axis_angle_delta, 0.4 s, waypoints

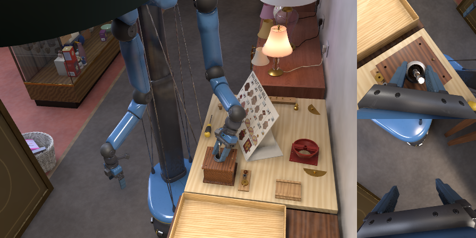R 132 -449 726, 0 0 -100, 98 22 0, 94. L 474 -30 925, 0 -49 -87, -100 2 -1, 47. Base. Camera 1471 -738 2111, -70 37 -61, 53 84 -10

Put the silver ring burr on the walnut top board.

right position: 0.0 0.0 0.0
left position: 0.0 0.0 0.0; rotation: -0.95 0.31 -0.04 0.4; gripper: 5.7
base: 0.0 0.0 0.0
